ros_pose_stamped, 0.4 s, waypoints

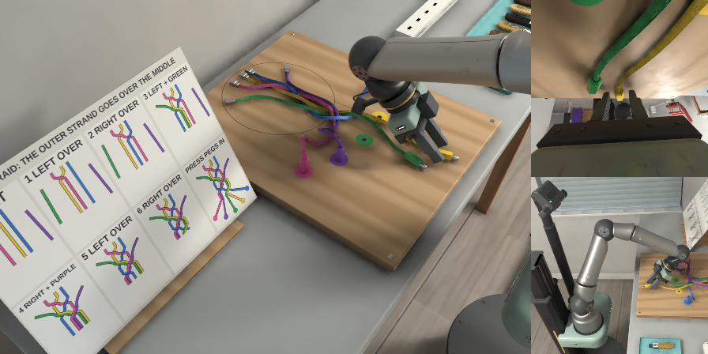R 371 106 20, -65 -20 -73, 28 -96 1, 34. Camera 184 870 751, 41 -52 -75, -79 -61 0
pose: {position: {x: 0.3711, y: 0.1059, z: 0.0200}, orientation: {x: 0.922, y: 0.129, z: -0.361, w: 0.055}}
gripper: {position: 0.0336}

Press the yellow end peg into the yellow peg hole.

pose: {position: {x: 0.3714, y: 0.1054, z: 0.0167}, orientation: {x: 0.922, y: 0.130, z: -0.360, w: 0.055}}
gripper: {position: 0.0000}
